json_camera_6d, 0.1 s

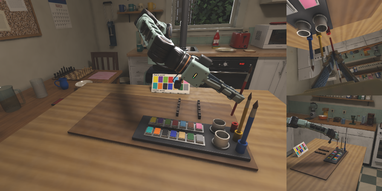R 292 2 462, 85 53 -1, 29 -44 85, 5. Base. Camera 383, -4 -89 -45
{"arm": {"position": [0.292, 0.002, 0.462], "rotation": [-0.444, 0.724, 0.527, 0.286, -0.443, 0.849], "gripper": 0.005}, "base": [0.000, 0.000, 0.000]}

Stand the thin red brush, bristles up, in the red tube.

{"arm": {"position": [0.300, 0.017, 0.462], "rotation": [-0.358, 0.772, 0.525, 0.293, -0.441, 0.848], "gripper": 0.000}, "base": [0.000, 0.000, 0.000]}
